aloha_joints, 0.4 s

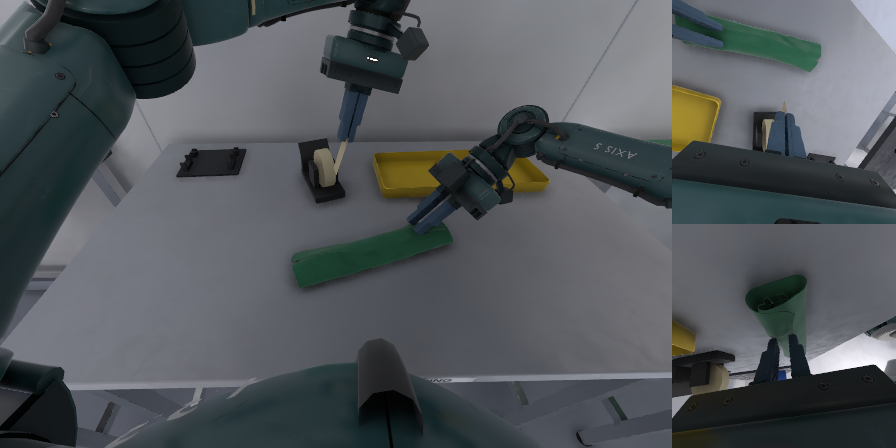R joints 87 39 -93 83 -48 74 -81, 470 -88 46, -30 62 -72, -90 -44 -1, 15. L joints 113 -1 -108 46 -60 112 -113, 516 51 186, -22 20 -95, -36 89 27, 1. Torso joints 260. Base. Head 8 45. Camera 109 12 390, 70 10 -71, 14 -99 0
[1.981, -0.017, -1.880, 0.803, -1.054, 1.947, -1.966, 0.01, 1.526, 0.685, -1.624, 1.445, -0.845, 1.293, -1.417, 0.14, 0.260, 0.000, 0.000, 0.000, 0.139, 0.790]

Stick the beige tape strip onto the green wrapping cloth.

[2.096, -0.099, -1.989, 1.199, -1.132, 1.820, -2.309, 0.00, 1.524, 0.683, -1.629, 1.444, -0.852, 1.292, -1.416, 0.13, 0.260, 0.000, 0.000, 0.000, 0.138, 0.790]
